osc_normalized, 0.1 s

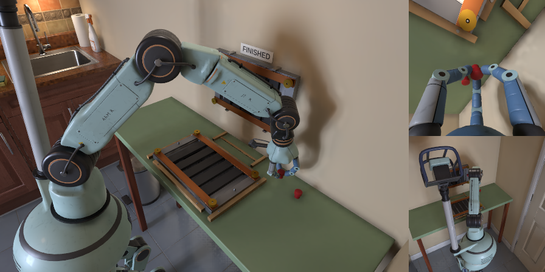R 501 -314 71, 21 0 -98, 98 -2 21, 19, tips 0 -18 146, 15 8 146, -15 8 146. Base. Camera -75 -644 677, 49 64 -59, 78 -62 -2

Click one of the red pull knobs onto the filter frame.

[-0.136, 0.042, 0.000, 0.000, 0.000, 0.000, 0.95, 0.000, 0.000, 0.000, 0.000, 0.000, 0.000, 0.000, 0.000, 0.000, 0.000, 0.000, 0.000]
